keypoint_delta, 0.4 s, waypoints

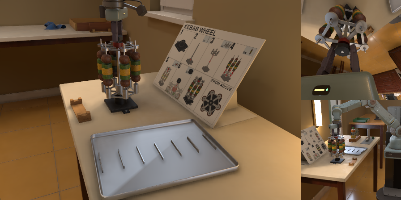R -109 139 772, 0 100 1, -17 1 -98, 41. Base. Camera 390, 1 42 91, 100 -1 0

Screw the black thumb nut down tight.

R508501503474499499526499501 B500500500
